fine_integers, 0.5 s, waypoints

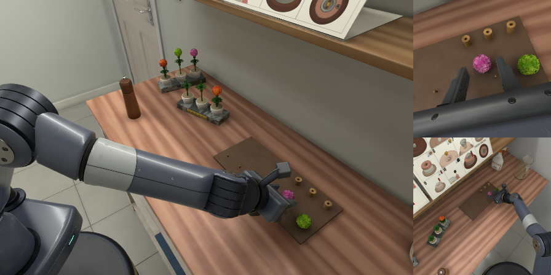R 734 204 46, 54 54 -64, 71 -71 0, 45. Base. Camera 653 -194 568, -17 73 -66, 98 19 -4
73437,20358,4603,-23920,-9904,-11174,4531,0,0,0

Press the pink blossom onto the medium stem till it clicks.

74652,21576,3076,-23953,-9911,-11100,4531,5,3,0
